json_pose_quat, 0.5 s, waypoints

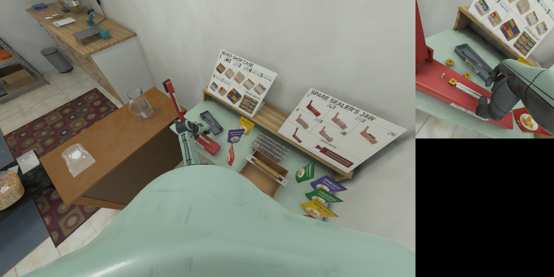R 614 -22 838, 0 -1 -100, 62 -78 1, 17, tips 22 31 129, 23 82 130, 8 52 89, -13 49 79. Camera 97 -8 1644, 51 -6 -86, -12 -99 0
{"arm": {"position": [0.614, -0.022, 0.838], "rotation": [0.004, 0.945, 0.328, 0.001], "gripper": 0.017, "thumb": [0.022, 0.031, 0.129], "index": [0.023, 0.082, 0.130], "middle": [0.008, 0.052, 0.089], "ring": [-0.013, 0.049, 0.079]}}

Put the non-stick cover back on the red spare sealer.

{"arm": {"position": [0.608, -0.091, 0.921], "rotation": [0.180, 0.895, 0.399, 0.083], "index": [0.022, 0.082, 0.130]}}
